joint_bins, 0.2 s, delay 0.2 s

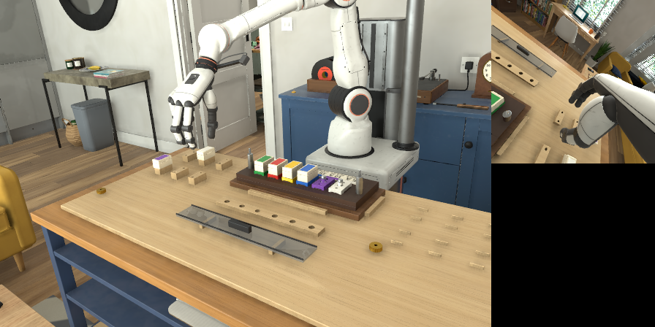R joints 34 1 109 18 50 -66, 558 -227 982, -1 1 -100, 100 1 -1, 68, tips 21 21 176, 33 111 178, 9 111 177, -14 57 94, -30 55 85. Torso joints 407. Base. Camera 1372 618 1358, -71 -60 -37, -62 78 -7

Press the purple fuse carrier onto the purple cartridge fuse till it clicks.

140 149 106 130 136 113 128 128 128 128 128 128 128 128 128 128 128 128 128 128 128 128 128 128 128 128
